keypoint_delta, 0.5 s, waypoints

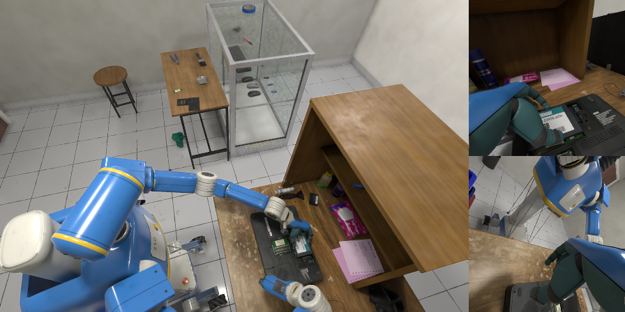R 142 944 113, 8 98 16, -89 0 46, 34, tips 15 13 124, 15 81 126, 6 43 74. L 298 1018 290, 13 84 -52, -97 -1 -26, 33, tips 16 -14 125, 17 -79 125, 6 -45 63. Base. Camera 1109, 1 80 59, 100 -1 0

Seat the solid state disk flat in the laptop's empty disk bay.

R500500500496500502504500498t500500500i500500500m500500500 L500509495515500503486500496t502467491i502534490m500500500 B500500500
